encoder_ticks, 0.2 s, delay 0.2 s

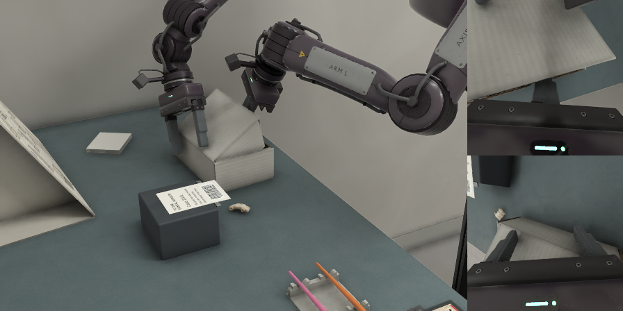R joints 83 12 -123 47 -39 42 -71, 604 -46 70, -10 50 -86, 53 -71 -47, 91. L joints 29 6 -50 89 -53 -67 -66, 484 -103 94, 38 -28 -88, 7 -94 32, 0. Torso joints 799. Base. Camera 634 1097 614, -10 -89 -45, -99 12 -3
2992,2183,653,2583,1609,2523,1236,91,2382,2116,1483,3064,1440,1288,1302,0,799,0,0,2048

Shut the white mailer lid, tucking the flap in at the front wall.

2984,2177,645,2582,1610,2508,1233,90,2379,2116,1482,3069,1440,1286,1304,0,799,0,0,2048
